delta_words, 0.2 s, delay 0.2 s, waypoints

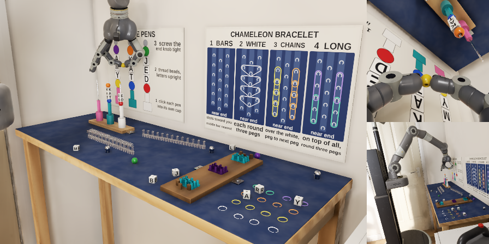R -218 117 1207, -4 95 31, -100 -5 1, 8, tips 0 -19 158, 30 101 174, 0 13 160, -30 100 173. Base. Camera 336, 0 26 97, 100 0 0

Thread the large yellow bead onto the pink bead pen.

R left 89 down 33 away 14 ccw 29 tipleft 1 close 8t500503499i500500500m500495498r500500500 B500500499
